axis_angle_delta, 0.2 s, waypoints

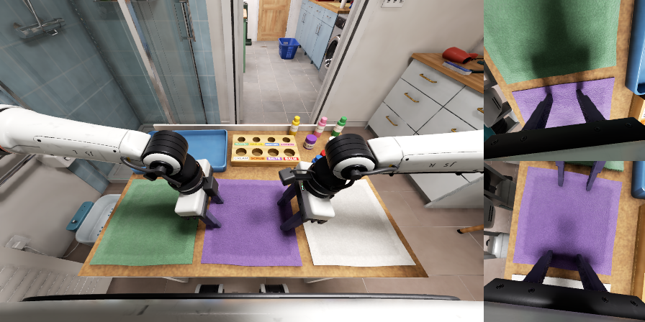R 328 -122 17, 1 22 -98, 100 -3 0, 60. L 335 70 18, 0 -22 -98, 100 -3 1, 60. Base. Head 0 50. Camera 146 0 472, 64 0 -76, 0 -100 0

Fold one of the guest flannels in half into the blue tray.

right position: 0.0 0.0 -0.3; rotation: 0.46 0.89 -0.03 0.1; gripper: 5.3
left position: 0.0 0.0 -0.2; rotation: -0.23 0.85 0.47 0.1; gripper: 5.3
base: 0.0 0.0 0.0
